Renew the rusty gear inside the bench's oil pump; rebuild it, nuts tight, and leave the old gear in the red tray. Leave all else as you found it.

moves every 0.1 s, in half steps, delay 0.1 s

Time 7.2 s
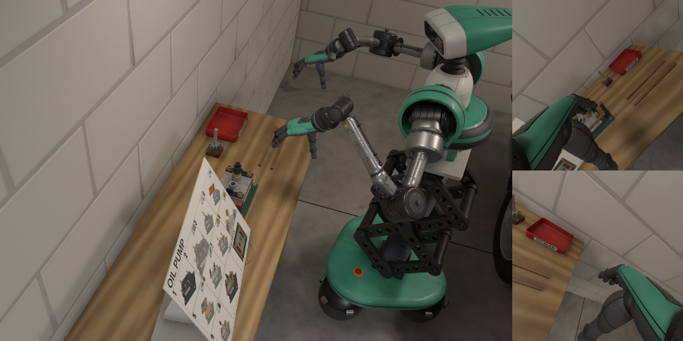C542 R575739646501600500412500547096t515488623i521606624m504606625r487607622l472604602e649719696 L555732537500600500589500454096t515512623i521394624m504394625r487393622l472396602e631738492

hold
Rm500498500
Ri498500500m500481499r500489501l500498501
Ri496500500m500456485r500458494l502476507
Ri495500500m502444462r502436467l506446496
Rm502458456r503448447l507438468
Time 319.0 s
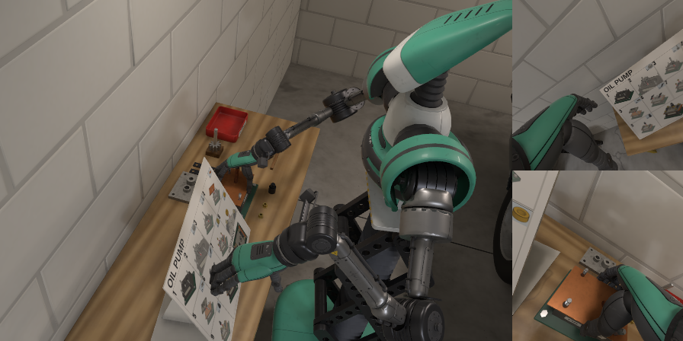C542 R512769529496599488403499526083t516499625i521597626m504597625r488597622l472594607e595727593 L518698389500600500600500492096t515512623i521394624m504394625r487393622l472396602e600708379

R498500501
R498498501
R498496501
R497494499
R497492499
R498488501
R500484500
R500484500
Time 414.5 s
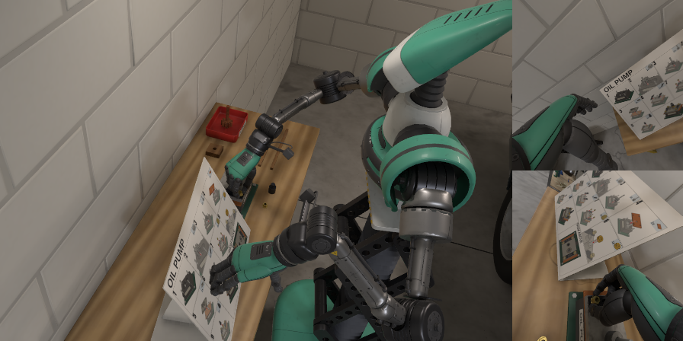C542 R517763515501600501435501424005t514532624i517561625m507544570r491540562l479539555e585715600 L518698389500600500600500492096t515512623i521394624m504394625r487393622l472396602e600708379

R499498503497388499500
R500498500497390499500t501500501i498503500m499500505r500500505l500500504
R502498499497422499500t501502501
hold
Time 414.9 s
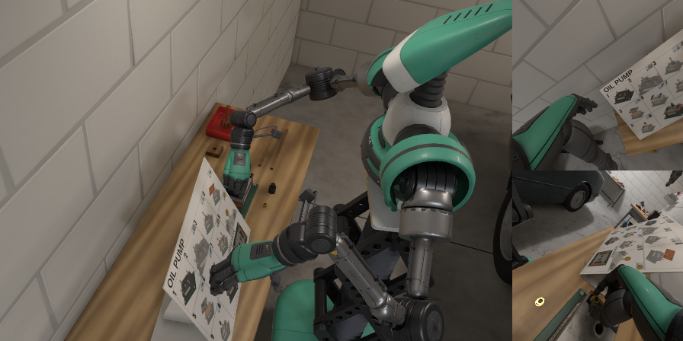C542 R517763516500600501505501400006t515532624i516563625m506543572r491540564l479539557e576710596 L518698389500600500600500492096t515512623i521394624m504394625r487393622l472396602e600708379

Rt501501500i500499500m500500501
R500500500500504500500t501506498i501493499m500500499r499500499l500500499
R500500500500536500500t501513495i502487496m500500497r500500497l500500497
R500500500502576499500t502518493i503483494m500500497r500500497l501500497
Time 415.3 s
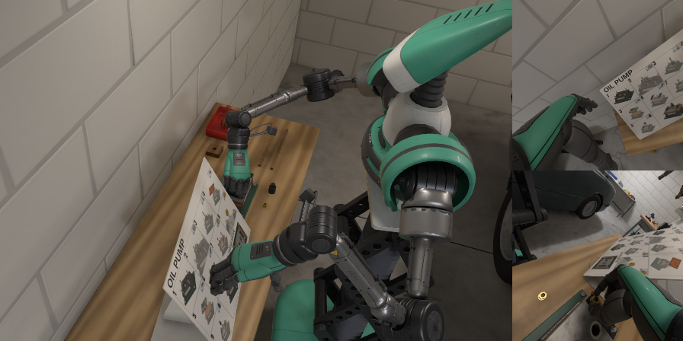C542 R517763516500600501510501400003t515534624i516561625m506543574r490540566l479539559e573710593 L518698389500600500600500492096t515512623i521394624m504394625r487393622l472396602e600708379

R502500499500600500500m500500497r500500497
R501500497500604500500t502517494i502486495m500500497r500500497l501501498
R501500497500606500500m500500497l501501498e539526508
R499500498500608500500t502515495i501487496r500500498l500500498
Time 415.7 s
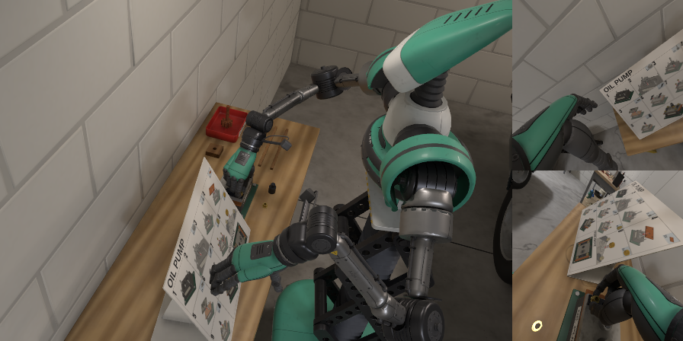C542 R517763516501600501445501416001t515535623i517559624m506544570r490540562l479540555e581711600 L518697389500600500600500492096t515512623i521394624m504394625r487393622l472396602e600708379

R497498499498582501500t501507498i501494498m500499500r499500500l500499500
R497500499499540503500t501500500i501500500m500500502r500500501l500499501
R497500499501512502500i501501500
Rt500501499
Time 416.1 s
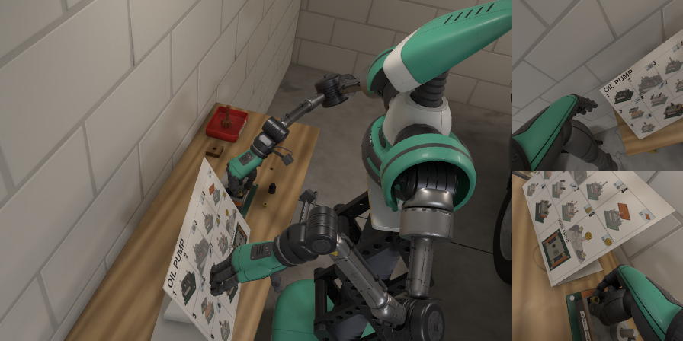C542 R517762515500600500414500450003t515533624i517559624m506543570r490540562l479539555e586717598 L518698389500600500600500492096t515512623i521394624m504394625r487393622l472396602e600708379

Rt500502499
hold
hold
R500500500502458499500t501503499
R500500500502414499500t501504499
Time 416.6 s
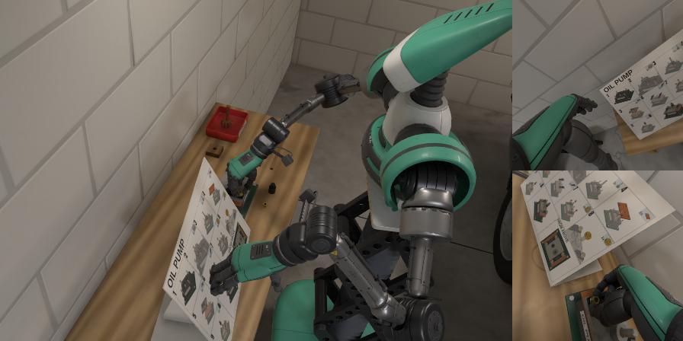C542 R517762515500600500414500448004t514533624i517560624m506544571r491540562l479539556e586717598 L518698389500600500600500492096t515512623i521394624m504394625r487393622l472396602e600708380

R499498503499394498500i500499499
R499498503497394499500
R498498501497392499500t500503499
R500498500499386498500t499503500
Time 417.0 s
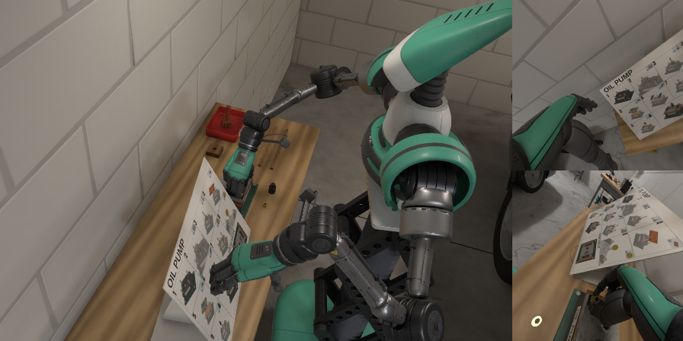C542 R517763516500600501469501405002t516535623i517561624m506544571r491540562l479539556e580710600 L518698389500600500600500492096t515512623i521394624m504394625r487393622l472396602e600708379

R500498500497406499500t499503499i499499500m500500503r500500503l500500503
R499498498497448499500t500510497i500493498m501500500r499501501l500501501e468490473
Rt500517494i501487496m500500497r499501498l500501499
Rm500500497r500500497
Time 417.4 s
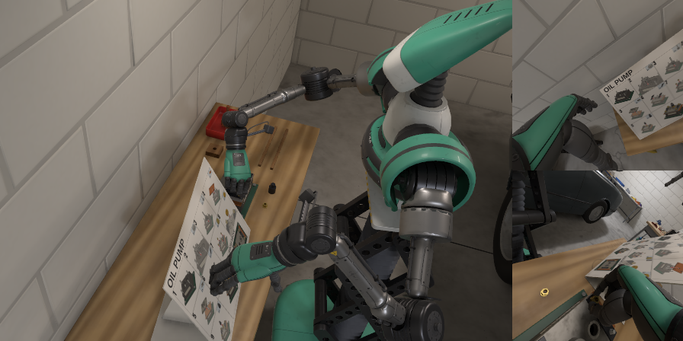C542 R517763516501600501521501402001t517535623i516560624m507544572r490541564l479539557e572708592 L518698389500600500600500492096t515512623i521394624m504394625r487393622l472396602e600708379

R501498497500524500500t500517494i502488496m500500497r500500497l501501498
R499500498500566500500t500517494i502487496m500500497r500500497l501501498
R499500498500596500500l500501498
R499500498500606500500m500500497r500501497l500500498e555520536
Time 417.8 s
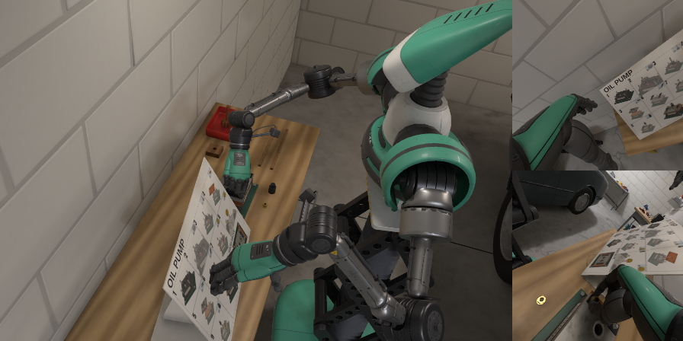C542 R517763516501600501493501400000t517537623i516558624m507544567r490541560l479541554e574708595 L518698389500600500600500492096t515512623i521394624m504394625r487393622l472396602e600708379

R496500498500610500500e559550509
R494502499501612502500t499517494i502487495m500500497r500501498l500501498
R493500500499594503500t499509497i501493497m500500499r500500499l500501499
R494500502499554503500t500501500i500499500m500500501r500499501l500500501
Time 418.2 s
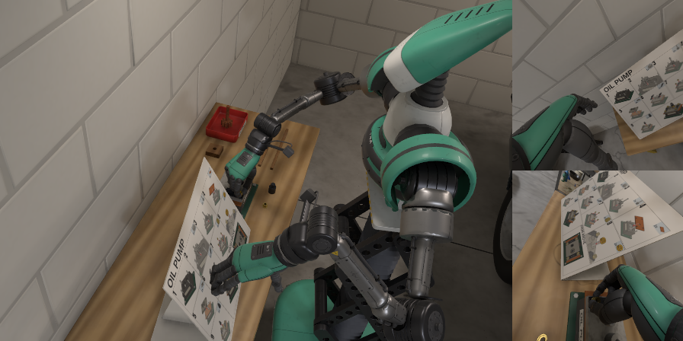C542 R518762515501600501426501432000t517538623i516557624m507544564r490542557l478541552e585715599 L518698389500600500600500492096t515512623i521394624m504394625r487393622l472396602e600708379

Rt500499500i500501500
Rt500499499i500502500r500500501
R498502504502480499500
R499502503502440499500t499501499i500501500
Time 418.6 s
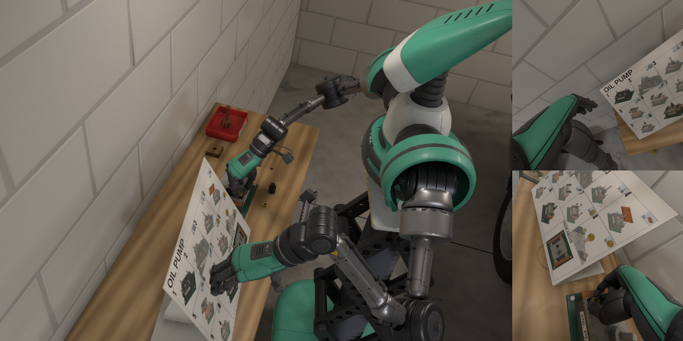C542 R517762515500600500418500443002t518534624i516559624m507544566r490541558l478541553e586718597 L518698389500600500600500492096t515512623i521394624m504394625r487393622l472396602e600708379

R501502502502406499500
R499500503500392500500t498502500e463472495
R499498503497390499500
R500498500497390499500
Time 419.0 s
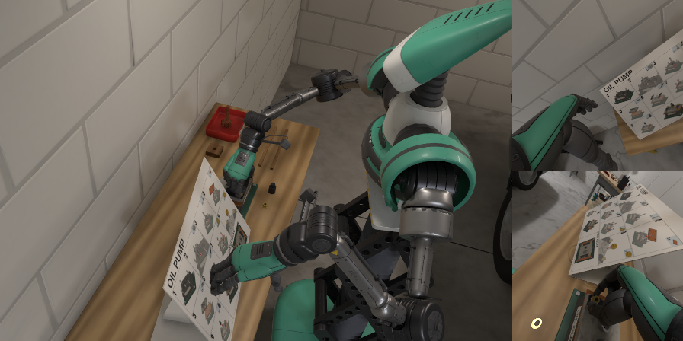C542 R517763516500600502466502406003t517534623i516560624m507544566r490541558l478541553e582713599 L518698389500600500600500492096t515512623i521394624m504394625r487393622l472396602e600708379

R502498499497410499500t498503500m499500508r500499507l501498506
R502498499497450499500t499504499i500495499m500500506r500499505l501499505
R500498500t499507498m500500503r500500502l500500502
Rt499508497i501494498m500500497l500501498
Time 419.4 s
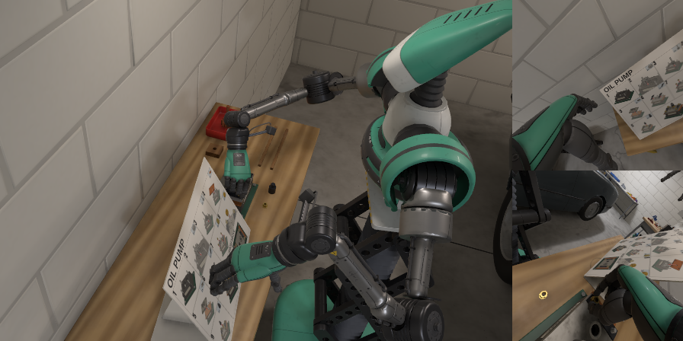C542 R517763516501600501515500401002t517535624i516560624m506544572r490540563l479539558e574711592 L518698389500600500600500492096t515512623i521394624m504394625r487393622l472396602e600708379

R499500498500520500500t499510497i501493498r500500497
R499500498502560499500t499510497i501492498m500500497r500501498l500500498
R499500498500594500500t499511496i501491497m500500497r500501498l500501498
R497500499501606502500t499513496i501490497r500501498l500501498
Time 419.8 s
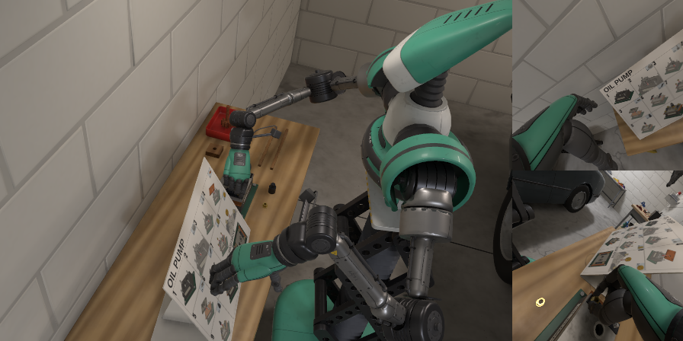C542 R517763516501600501489502401000t517536624i516559624m507544568r490541560l478540555e576712594 L518698389500600500600500492096t515512623i521394624m504394625r487393622l472396602e600708379

R497500499501608502500t500514495i502489496m500501498r499501498
R497500499500610500500t500515495i502488496m500501498r499501498l500500498
R496500501498596501500t500509497i501492497m500500499r500500499l500500499
R496500501498558501500t500501500i500499500m500499501r501500501l500500501
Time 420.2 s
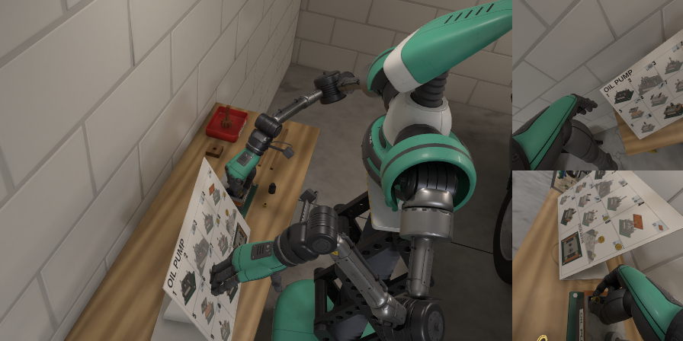C542 R517762515501600501424501435000t517537623i516558624m507545565r490542558l478541553e584715599 L518698389500600500600500492096t515512623i521394624m504394625r487393622l472396602e600708379

R496500501501522502500t500498500i500501500
R497500502t500498500i500502500r500500501
R498500501500484500500
R501502502500446500500
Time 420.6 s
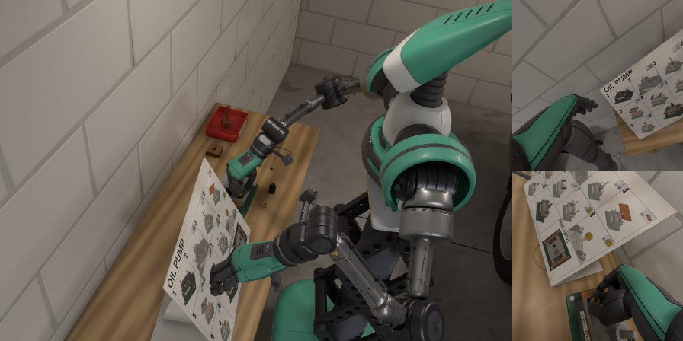C542 R517762515500600501415501448003t517533624i516560624m507544566r490542559l478541554e586718597 L518698389500600500600500492096t515512623i521394624m504394625r487393622l472396602e600708379

R501500502500410500500
R499500503500392500500i500499500
R498498501499388498500t499501500
R500498500497388499500
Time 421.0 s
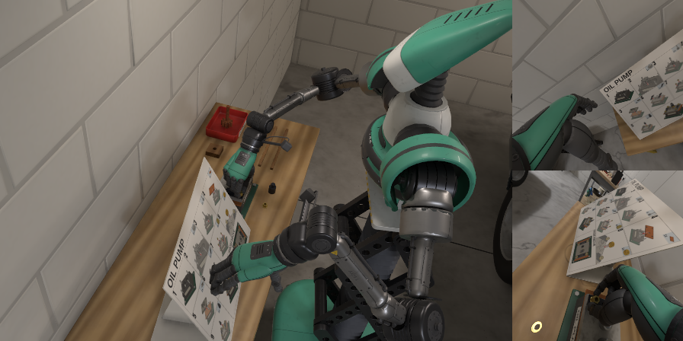C542 R517763516500600502460502408004t517533624i516561624m507544566r490542559l478541554e582712600 L518698389500600500600500492096t515512623i521394624m504394625r487393622l472396602e600708379

R502498499497402499500t498503499i500499500m500500508r500498507l501498505
R502498499497440499500t499505499i500496499m500500506r500499505l501498504
Rt499507498i500495498m500500503r500499502l501499502
Rt499508498i500494499m500500498r500501498l500501498
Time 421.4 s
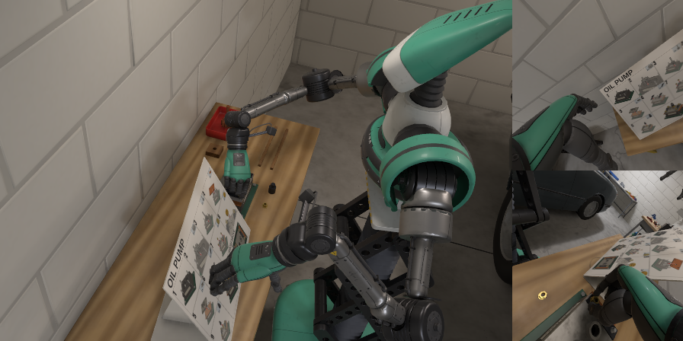C542 R517763516500600501514501401003t517534624i516560624m507543572r490540564l479539558e573710593 L518698389500600500600500492096t515512623i521394624m504394625r487393622l472396602e600708379

R500498500500514500500t499509497i501493498m500500497r500500497l500500498
R499500498500554500500m500500497r500500497l500500498
R499500498502590499500t499508498i501495498m500500497r500500497l500501498
R499500498500606500500m500500497l501501498
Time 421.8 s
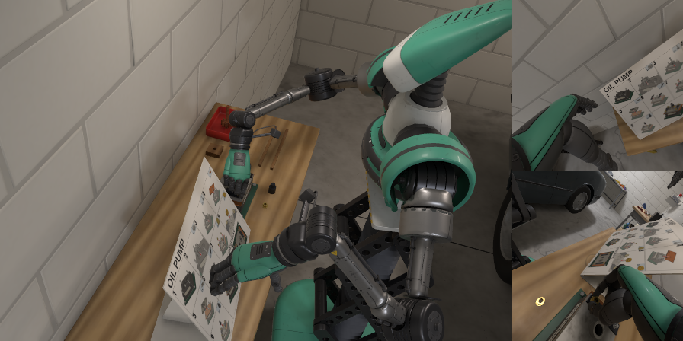C542 R517763516501600501491501400001t516535624i516559624m507543569r490541561l479540555e575710595 L518698389500600500600500492096t515512623i521394624m504394625r487393622l472396602e600708379

R499500498500606500500t500511497i501492498m500500497r500500497l501501498e550534515
R497500499500608500500t501513496i501490497m500500497r500501497l500501498
R496500501500602500500t501509497i501492498r500500499
R496500501499568503500t500502499i500498499m500500501r500500501l500500501
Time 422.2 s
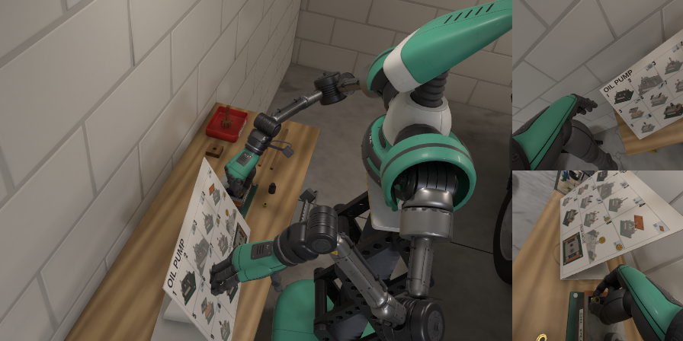C542 R517762515501600501426502433000t515536624i516559624m507543565r491541558l479541553e585715599 L518698389500600500600500492096t515512623i521394624m504394625r487393622l472396602e600708379

Rt500499500i500501500
R497500502501506502500t500498500i500502500m500500502
hold
hold
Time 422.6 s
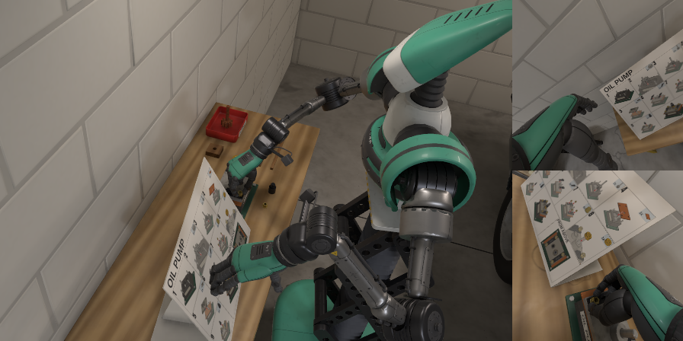C542 R517762515500600500413500450004t516533624i516560624m507543567r491541559l479541554e587719597 L518698389500600500600500492096t515512623i521394624m504394625r487393622l472396602e600708379

Rt499501500
Ri500499500
Rt499502500
R500500500500492500500
R503500501502458499500t500502499
R503500501502424499500t500502499
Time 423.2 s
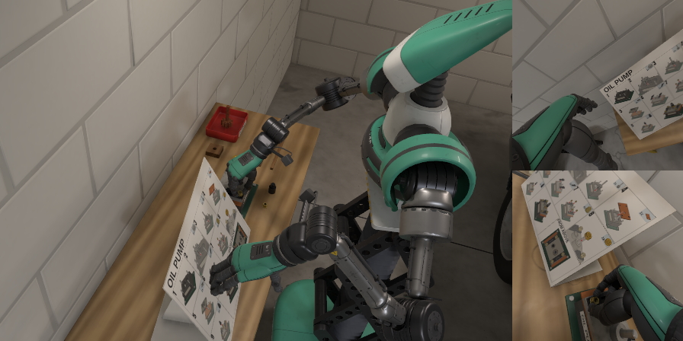C542 R517762515500600500414500449004t515532624i516560625m507543567r491541559l479541554e587719597 L518698389500600500600500492096t515512623i521394624m504394625r487393622l472396602e600708379

R501500502499404498500
R499500503497410499500t500502500m499500507r499499507l500498506
R500498500497444499500t500508498i500494498m499500505r499499505l500498504
Rt500510497i501492497m500501501r500500501l500499501
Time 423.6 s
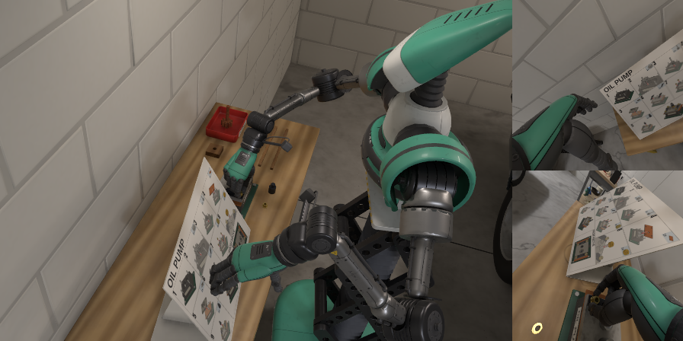C542 R517763516500600501456501410003t516534624i516561625m507543568r490541560l479540555e582712599 L518698389500600500600500492096t515512623i521394624m504394625r487393622l472396602e600708379

Rt500505499i501496499
R500500500500510500500t501506498i501496499l501501498
R499500498500542500500t501507498i501495499m500500498r500501498l501501498
R499500498500574500500t501509497i501493498
